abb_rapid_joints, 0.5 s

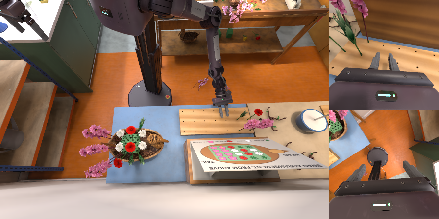R joints -18 146 48 112 -79 54 151, 401 -191 537, 0 -1 -100, 0 -100 1, 110. L joints -55 38 20 74 16 9 63, 211 702 51, 69 52 -50, 58 -82 -6, 24. Torso joints 921. Base. Camera 659 493 960, -34 -16 -92, -39 92 -2
T_ROB_R: MoveAbsJ [-17.6,146.3,48.1,111.9,-78.8,53.6,151.0], vmax, fine, tool0;
T_ROB_R: g_MoveTo 110.0;
T_ROB_L: MoveAbsJ [-54.5,38.0,20.0,74.4,15.7,8.9,62.6], vmax, fine, tool0;
T_ROB_L: g_MoveTo 24.4;
Set_torso [920.8];
Set_base [0.0,0.0,0.0];

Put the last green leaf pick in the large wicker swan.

T_ROB_R: MoveAbsJ [-17.6,146.3,48.0,111.8,-78.8,53.6,150.9], vmax, fine, tool0;
T_ROB_L: MoveAbsJ [-50.4,40.5,23.0,54.0,14.0,30.2,66.6], vmax, fine, tool0;
Set_base [0.0,0.1,0.0];
